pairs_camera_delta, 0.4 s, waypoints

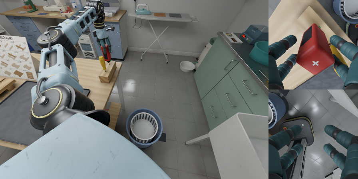R 462 296 279, 0 62 78, 56 65 -51, 36, tips 19 -26 131, 19 26 131, -19 26 131, -19 -26 131. L -200 -279 674, 0 63 78, 56 64 -52, 52, tips 19 34 131, 19 -34 131, -19 -34 131, -19 35 131. Base. Head 44 52. Camera 554, 0 -62 -78

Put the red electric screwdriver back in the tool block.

R: position x=+0 y=+0 z=+0 rotation rx=+0.1 ry=+0.0 rz=+0.0 grip=+1 index index_x=+0 index_y=+0 index_z=+0 middle middle_x=+0 middle_y=+0 middle_z=+0 ring ring_x=+0 ring_y=+0 ring_z=+0 | L: position x=+1 y=-32 z=-42 rotation rx=-0.2 ry=-0.1 rz=+0.1 grip=+1 index index_x=+0 index_y=+0 index_z=+0 middle middle_x=+0 middle_y=+0 middle_z=+0 ring ring_x=+0 ring_y=+0 ring_z=+0 | base forward=+0 left=+0 turn_left=+0.0 | head pan=-0.1 tilt=+0.0
